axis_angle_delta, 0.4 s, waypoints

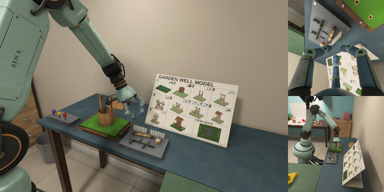R 405 -166 110, 2 -48 -88, 100 3 1, 26, tips 0 -21 146, 18 11 147, -18 10 147. Base. Camera -148 -398 454, 87 31 -37, 35 -94 4

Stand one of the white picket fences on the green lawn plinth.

position: -0.1 -0.7 -2.3; rotation: -0.14 0.10 -0.99 3.7; gripper: 2.6; thumb: 0.0 0.0 0.1; index: 0.0 0.0 0.0; middle: 0.0 0.0 0.0
base: 0.0 0.0 0.0
